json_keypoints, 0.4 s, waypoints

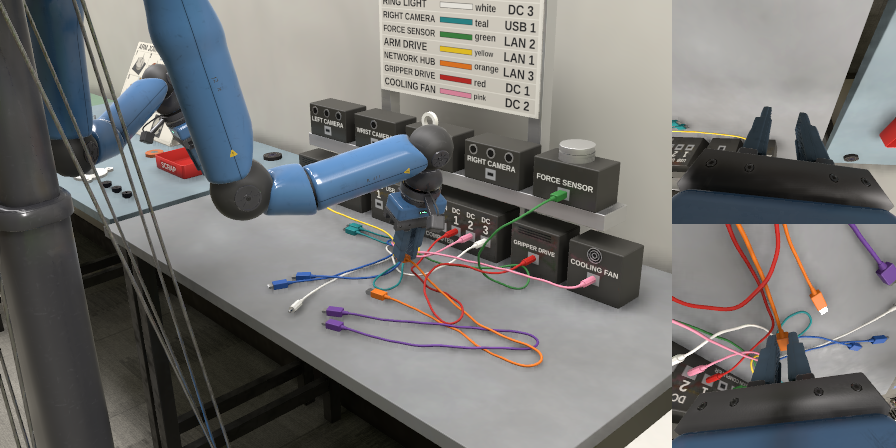R 441 -285 72, 3 32 -95, -97 26 5, 15. L 391 328 116, 34 -8 -94, 23 97 0, 34. Base. Camera -462 -1209 654, 58 72 -38, 76 -64 -5
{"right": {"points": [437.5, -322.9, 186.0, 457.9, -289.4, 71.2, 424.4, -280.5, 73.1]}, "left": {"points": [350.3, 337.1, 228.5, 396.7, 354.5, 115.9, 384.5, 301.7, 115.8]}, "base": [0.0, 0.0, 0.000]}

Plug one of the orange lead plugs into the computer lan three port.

{"right": {"points": [456.1, -279.7, 181.1, 482.3, -267.2, 64.2, 468.2, -253.0, 64.3]}, "left": {"points": [350.4, 336.8, 228.7, 396.9, 354.2, 116.1, 384.6, 301.5, 115.9]}, "base": [0.1, -0.1, 0.001]}
